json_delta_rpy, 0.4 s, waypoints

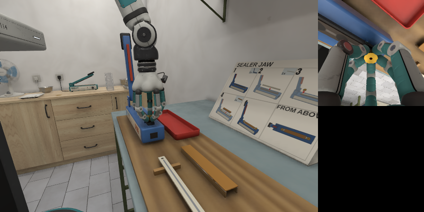R 556 -118 99, 0 0 -100, -24 -97 0, 19, tips 0 -18 145, 17 -6 146, 10 14 145, -10 14 145, -17 -6 145. Camera 473 -615 266, 22 94 -25, 97 -24 -4

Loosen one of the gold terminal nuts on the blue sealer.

{"arm": {"position": {"x": -0.8, "y": 0.4, "z": 0.0}, "rotation": {"roll": 0.1, "pitch": 0.1, "yaw": 49.6}, "grip": 0.03, "thumb": {"thumb_x": 0.0, "thumb_y": 8.6, "thumb_z": -4.2}, "index": {"index_x": -13.8, "index_y": 4.5, "index_z": -7.6}, "middle": {"middle_x": -6.3, "middle_y": -10.1, "middle_z": -6.2}, "ring": {"ring_x": 7.0, "ring_y": -10.9, "ring_z": -7.2}, "little": {"little_x": 12.5, "little_y": 4.7, "little_z": -7.3}}}
